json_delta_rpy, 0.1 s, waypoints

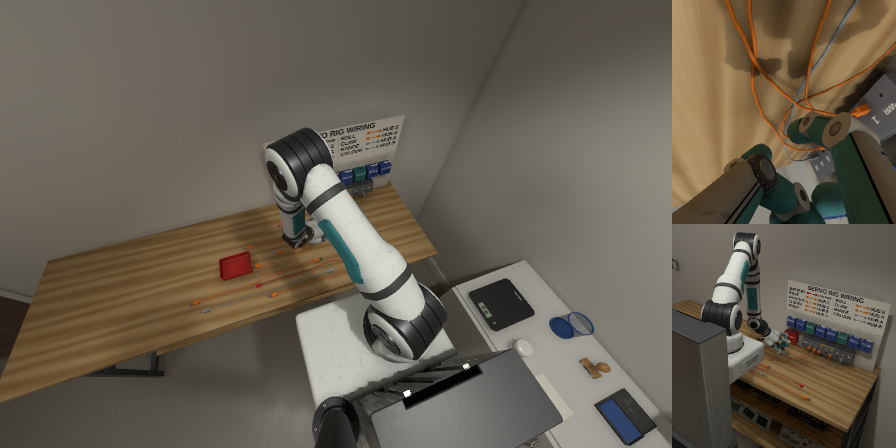R 555 43 91, 45 -48 -75, 51 -55 66, 38, tips 0 28 100, 17 -6 147, 16 22 108, -15 20 107, -17 -6 147. Camera 10 165 949, 53 -19 -83, -33 -95 0

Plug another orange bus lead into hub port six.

{"arm": {"position": {"x": -37.0, "y": 22.9, "z": -3.0}, "rotation": {"roll": 0.1, "pitch": 0.5, "yaw": -14.8}, "thumb": {"thumb_x": 0.0, "thumb_y": 0.0, "thumb_z": -0.1}, "index": {"index_x": 0.7, "index_y": -0.8, "index_z": 0.8}, "middle": {"middle_x": 0.0, "middle_y": 0.1, "middle_z": 0.1}, "ring": {"ring_x": -0.1, "ring_y": 0.1, "ring_z": 0.2}, "little": {"little_x": 0.0, "little_y": 0.1, "little_z": 0.0}}}
